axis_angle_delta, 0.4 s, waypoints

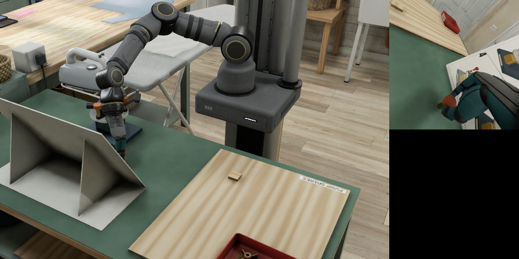R 536 -141 48, 0 0 -100, 75 66 0, 11, tips 13 23 104, 13 55 105, 5 37 59. Base. Camera 1377 570 811, -74 -41 -53, -49 87 1

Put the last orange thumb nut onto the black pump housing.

position: -3.6 -4.4 8.8; rotation: 0.00 -0.01 1.00 12.0; gripper: 0.0; thumb: 0.1 0.9 -0.2; index: 0.2 -1.0 -0.2; middle: 0.0 0.0 -0.3
base: 0.0 0.0 0.0
